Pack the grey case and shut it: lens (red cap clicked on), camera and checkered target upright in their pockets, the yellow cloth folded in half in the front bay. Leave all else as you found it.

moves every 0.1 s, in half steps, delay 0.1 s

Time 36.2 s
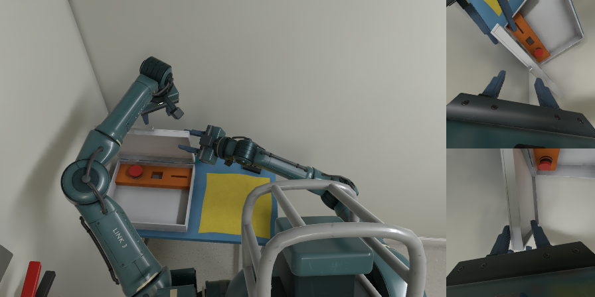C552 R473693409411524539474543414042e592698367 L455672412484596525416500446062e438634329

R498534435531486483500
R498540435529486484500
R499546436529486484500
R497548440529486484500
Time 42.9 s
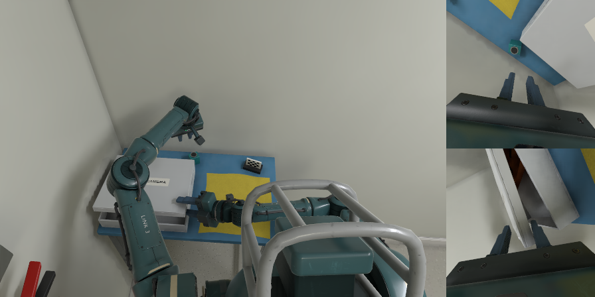C552 R472731372410533528523591467042e596711361 L467713430488595528409500460016e447653345

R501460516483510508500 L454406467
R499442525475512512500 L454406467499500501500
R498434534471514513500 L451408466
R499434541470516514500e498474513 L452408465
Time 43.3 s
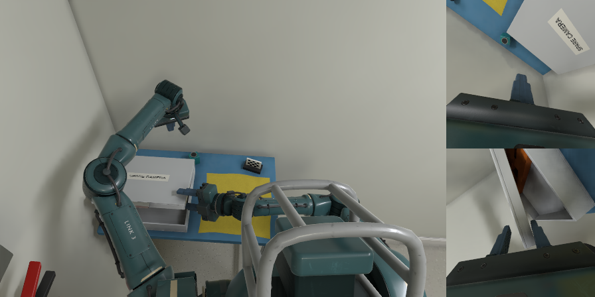C552 R472722375410532530515587454042e596709362 L459695424488595528408500460000e441646339

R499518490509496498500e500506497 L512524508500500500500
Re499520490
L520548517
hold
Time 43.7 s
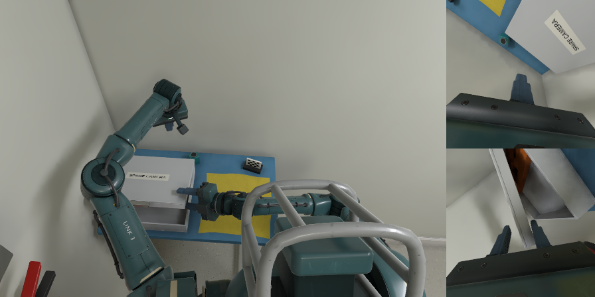C552 R472722375410532530516588454042e596709362 L459696424488595527409500460000e440646338

hold
R499514496506496497500 L512532511499500499540
R499530490513494494500 L525564518496500498540
R499542484517492492500 L533584521496498498540
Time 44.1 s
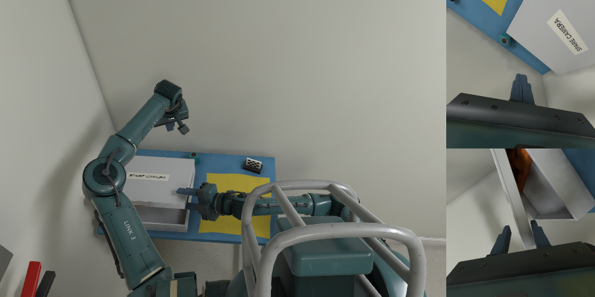C552 R472725374410532529518589459042e596709362 L461702426488596526409500460009e442648341

R501544483519490491500 L537588523496498498540
R501538483517490492500 L537592523496498498540
R501532486515492492500 L538592525496498498536
R500520492509496495500 L536590524494498497500
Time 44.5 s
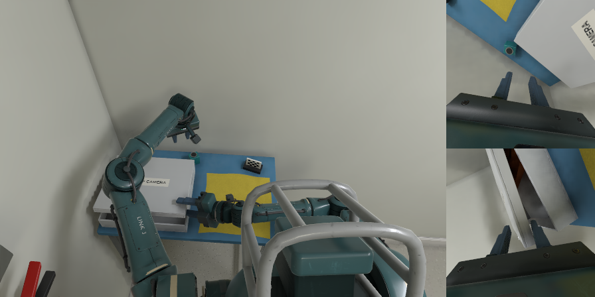C552 R472732371410533528525592471042e596711361 L468718430489597523409500458040e448656346

L536588524
R499500499 L533582521497498497500
L529568517
L517540509499500499500
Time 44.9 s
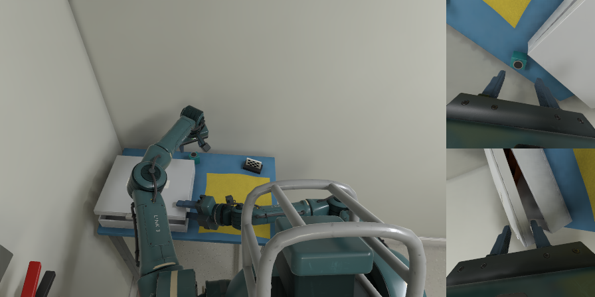C552 R472734370410534528527593473042e596712361 L476738435491598520410500457063e461670353

hold
hold
hold
hold
hold
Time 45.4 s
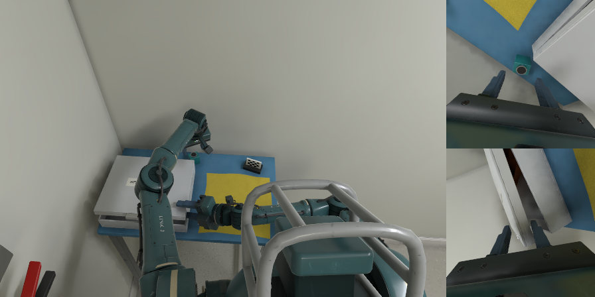C552 R472734370410534528527592473042e596712361 L476740436491598520410500457063e462672354

hold
L500516500500498500500
L499534501500496500500
L499542501
L499536501
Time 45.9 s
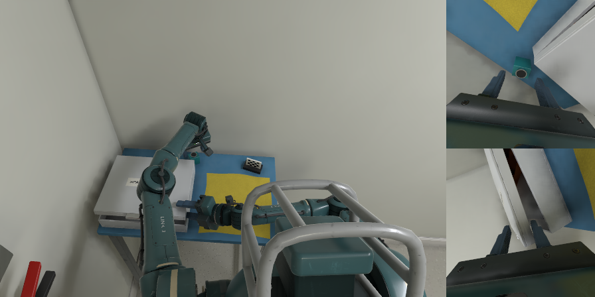C552 R472734370410534528527593473042e596712361 L476745436491598520410500456063e464675354

L500534500
L500530500
L500518500
hold
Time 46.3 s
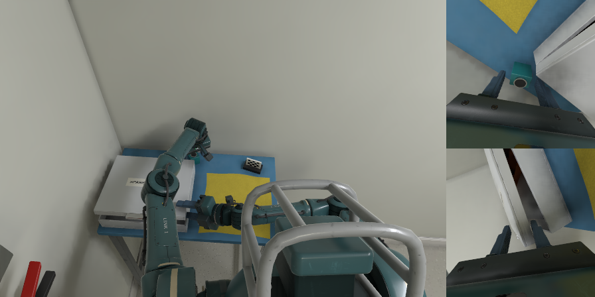C552 R472734370410534528527592473042e596712361 L476751436491598520410500456063e465679354

L500500500
L500500500499498501460
L500500500499498501460
L500500500500500500460
L500500500500500500460
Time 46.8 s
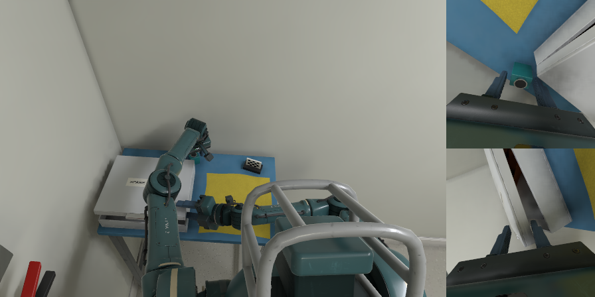C552 R472734370410534528527593473042e596712361 L476751436490598519411500455051e466679354

L500500500500500500460
L500500500500500500490
L500500500500500500490
L500500500500500500490
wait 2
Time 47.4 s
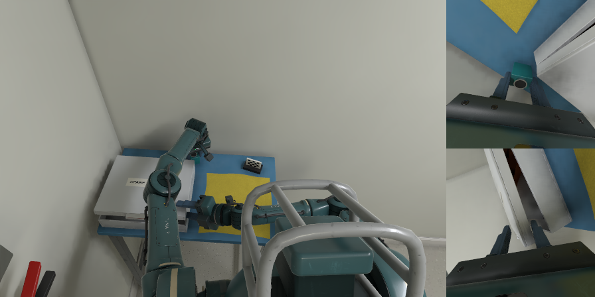C552 R472734370410534528527593473042e596712361 L476751436490598519411500455039e466679354

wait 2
L500468500
L499436499
L493406495
L488398489e467430487
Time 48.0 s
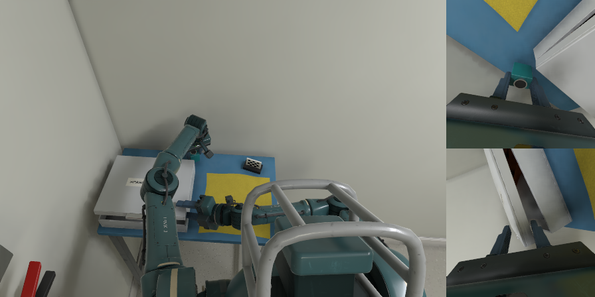C552 R472734370410534528527592473042e596712361 L476745436490598519411500455039e464675354

L477394483
R501496501499500501500 L467398476500500500500
R501478507491504505500 L459402470
R501458516483510508500 L455404468
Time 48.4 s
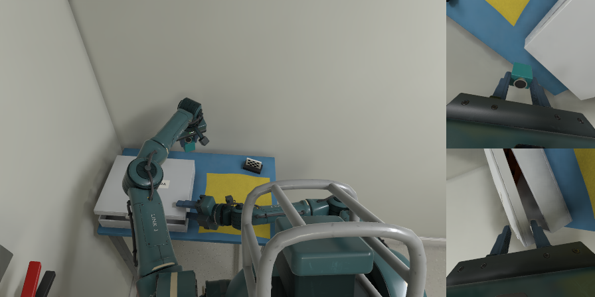C552 R472734370410534528527592473042e596712361 L472723433490598520411500455039e455661350

R499440523475514512500 L454406467
R500432530470516514500 L454406467
R500428535468516515500 L452406468
R499428541468516515500 L453406469
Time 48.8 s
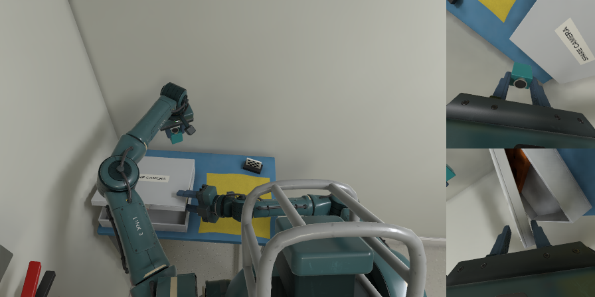C552 R472723375410532530517588456042e596709362 L462703426490598520411500455039e445650343

R499432547468516515500 L455408468
R497436554468516515500 L455408468
R497440559469516517500 L452406468
R495444566469518517500 L452408468e493460471
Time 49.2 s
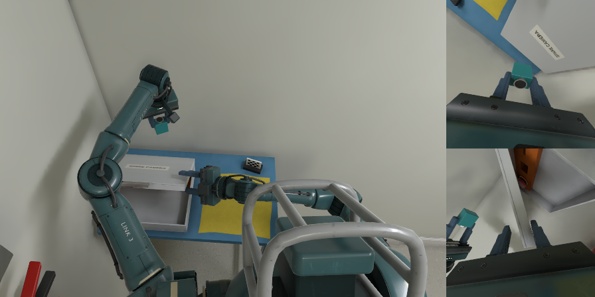C552 R473708384410530533502576435042e596704364 L452683419490598520411500455039e440642336

R498452569468518515500 L455416471
R502454571469516517500 L466426474
R502460574469516517500 L478456485
R502468574469516517500 L493484495
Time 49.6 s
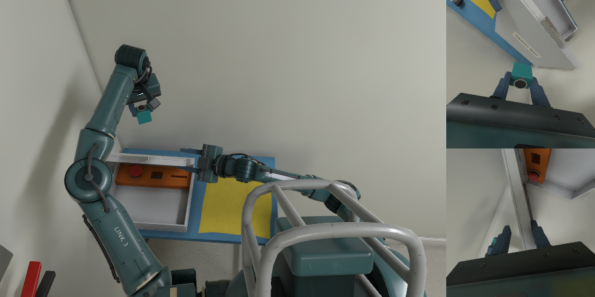C552 R473696400411526537483556419042e593700366 L443664412491598520411501455039e439635331

R502474574468514518500 L499500501
R503480575468514518500
R502484577471514518500
R502488574471514518490 L500500500
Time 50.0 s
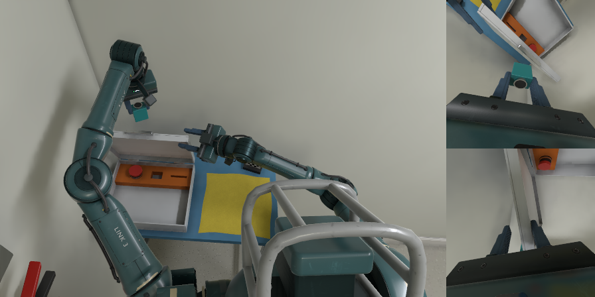C552 R473691413411524540470535411042e590697367 L442663412490598519411500455039e439635331

R503494572469514520500
R502498568471512518500
R501500558475510514500
R502502547480508513500
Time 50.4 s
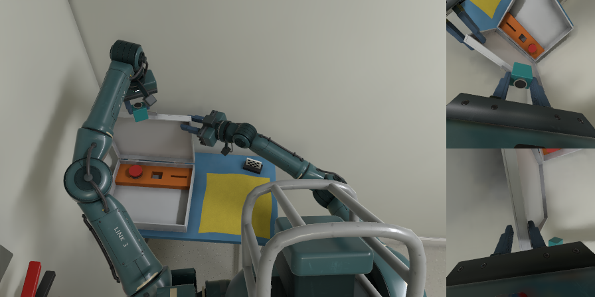C552 R474690430412521543457507410032e583695367 L442663412490598519411500455039e439635331

R501502534482508510500
R501504528485506508500
R502504526490504507500
R502506523490504507500
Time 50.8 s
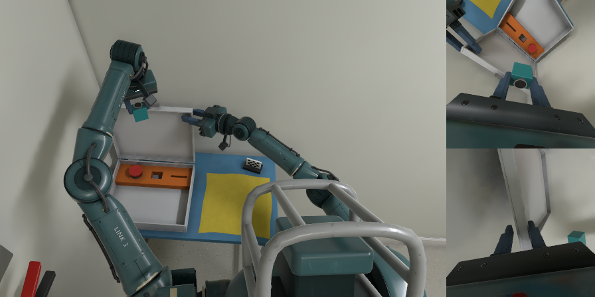C552 R474690437413520544454494412032e579694366 L442663412490598519411500455039e439635331

R499504514
hold
hold
hold
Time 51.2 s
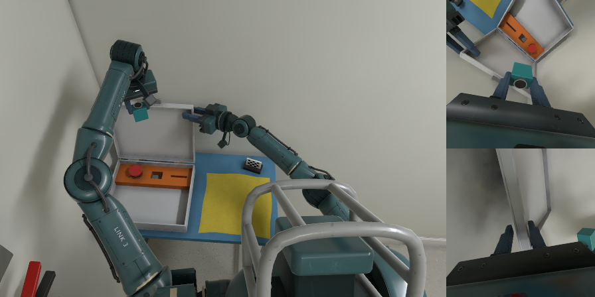C552 R474691440413520545452489413032e577693366 L442663412490598519411500455039e439635331

hold
hold
R523494487500500500522 L501538501501508501500
R545490473501500499500e570510512 L500578503501514501500
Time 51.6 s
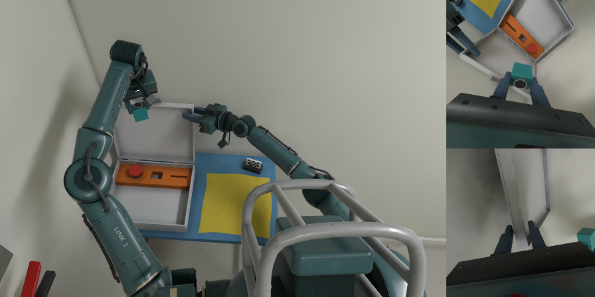C552 R474691440413520545452489413032e579694366 L442664412490598520410500456039e438636330

R558490466 L500602503500518500500
R558488463502498496500 L501604504499520499500
R567494455500496492500 L501608501500520500500
R576504447498492486500 L500608503500520500500e473542494
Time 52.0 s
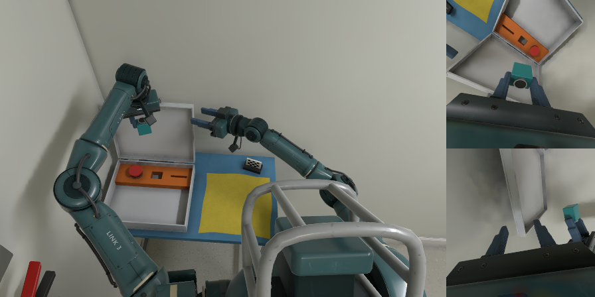C552 R485689434413521545452491413054e592696368 L442683412492598520406500466039e431643329

R585512439495488480500 L501606501501522499500e478538496
R588514434494488476500 L501606504501522499500
R591516431496488474500 L500608503500520500500
R591516431496486474500 L500608503500520500500
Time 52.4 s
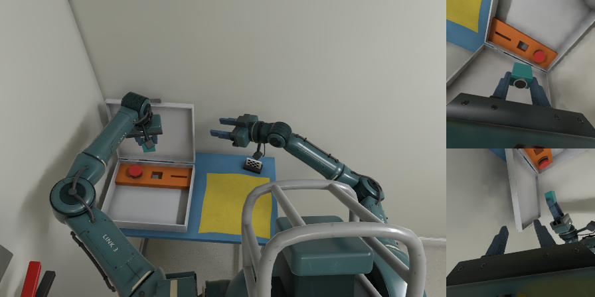C552 R502690421414533539457494410054e612696366 L443706413496597522402500481039e426652328

R594516431494486473500 L503608503500520500500
R594518431494486473500 L503606503500520500500
R597522434494486473500e580474466 L500598503500518500500
R598526438494484470500e577470463 L500586503501516501500
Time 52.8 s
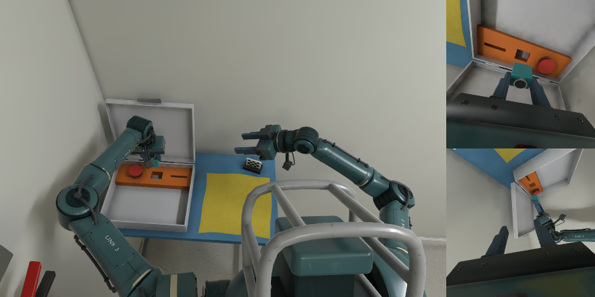C552 R521694407419550531464499407054e630693361 L443729414499598522400500496039e425662330

R601530441493484469500 L501552501501510501500
R600536444493484469500
R602540448493484469500 L500498500
R603544453495484467500
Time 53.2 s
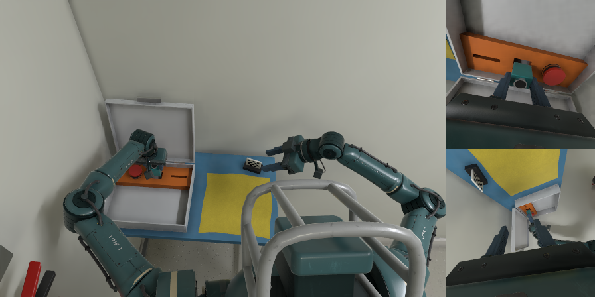C552 R542700395429567521474502403054e645688352 L443741414500598522400499504039e426668331

R604546457493484466500
R605548459493482466500
R605550459493482466500
R604548460492484467500
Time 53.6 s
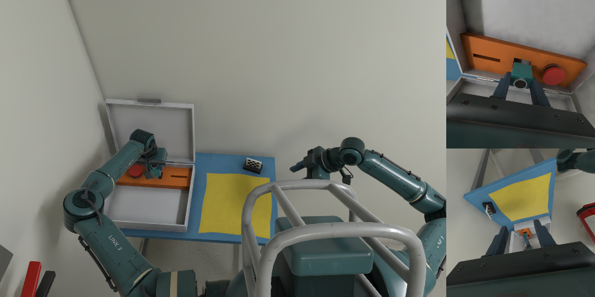C552 R566711385448585509487503401054e657684339 L443741414500598522400499504039e426668331

R594542464492486470500
R578534470493488474500
R546520482497492484500
hold
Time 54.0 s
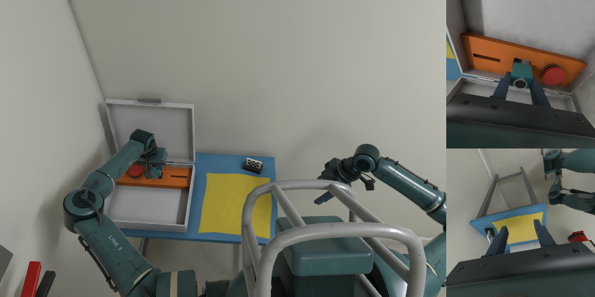C552 R583719378463593502496500400054e662682333 L443741414500598522400499504039e426667331

R501502499
hold
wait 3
L500502500
L501506499
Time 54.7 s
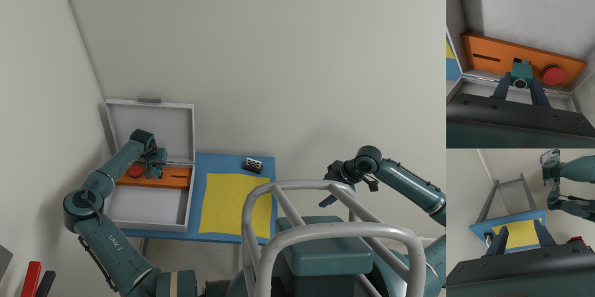C552 R585720377466594501497500400054e662682332 L443741414500598522400499504039e426668331

L501510499500502500500
L500512497
L500512497
L499512499
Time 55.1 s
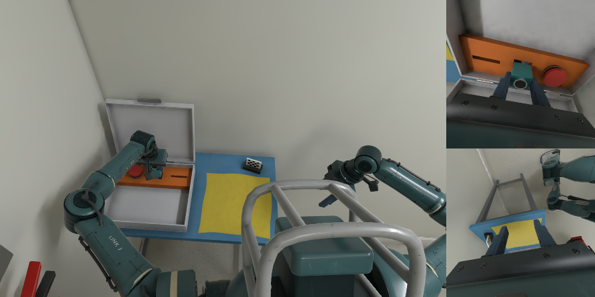C552 R585720377466594501497500400054e662682332 L443743414500598522400499505039e426668331

L500510500
L500510500
L500510500
L500510500
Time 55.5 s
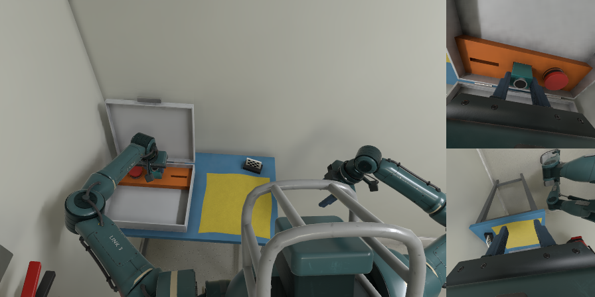C552 R585720377466594501497500400054e662682332 L443745413500598522400499505039e426669332

L500510500
L500512500
L500512500
L500512500
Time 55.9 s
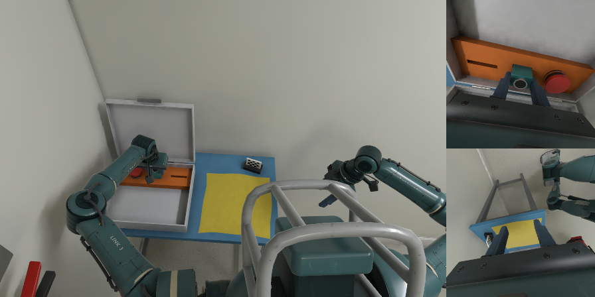C552 R585720377466594501497500400054e662682332 L443747413500598522400499505039e426671332

L500510500
L500510500
L500508500
Le503498503
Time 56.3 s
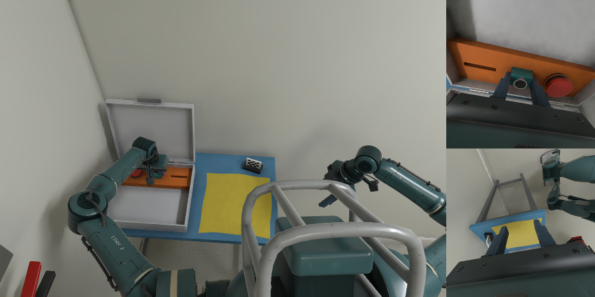C552 R585720377466594501497500400054e662682332 L443750413500598522400499505039e426672332

hold
hold
hold
L500502500500500500515
